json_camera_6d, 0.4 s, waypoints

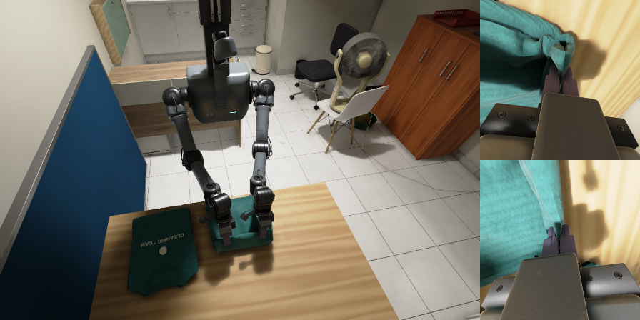R -57 356 1015, 9 88 46, 19 44 -88, 7. L 101 334 1037, 3 89 46, 18 45 -88, 8. Base. Camera 1838, 1 -67 -75
{"right": {"position": [-0.057, 0.356, 1.015], "rotation": [0.978, -0.166, 0.127, 0.189, 0.443, -0.876], "gripper": 0.007}, "left": {"position": [0.101, 0.334, 1.037], "rotation": [0.983, -0.107, 0.151, 0.183, 0.447, -0.876], "gripper": 0.008}, "base": [0.000, 0.000, 0.000]}

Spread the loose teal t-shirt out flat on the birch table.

{"right": {"position": [-0.053, 0.387, 1.016], "rotation": [0.978, -0.168, 0.125, 0.191, 0.473, -0.860], "gripper": 0.000}, "left": {"position": [0.104, 0.365, 1.040], "rotation": [0.983, -0.103, 0.155, 0.185, 0.468, -0.864], "gripper": 0.000}, "base": [0.000, 0.000, 0.000]}
